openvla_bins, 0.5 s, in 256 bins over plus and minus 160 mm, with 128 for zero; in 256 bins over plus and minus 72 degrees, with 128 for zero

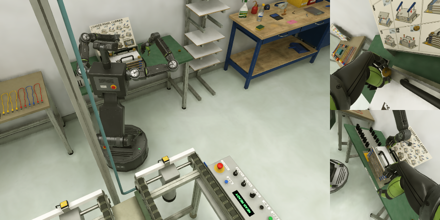R -176 -513 2228, 1 67 74, -87 -36 34, 46, tips 15 16 124, 21 78 125, 4 78 125, -13 78 122, -28 80 109. L -553 -566 2486, 5 68 73, 97 14 -20, 25, tips 15 -25 124, 21 -66 125, 4 -63 125, -13 -59 122, -28 -61 109. Base. Camera 2442, -1 -68 -73

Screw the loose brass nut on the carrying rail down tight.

128 128 128 128 128 128 124 128 128 128 128 128 128 128 128 128 128 128 128 128 128 128 128 128 128 128 128 128 118 128 133 128 128 121 128 128 119 128 128 116 128 128 116 128 128 128 128
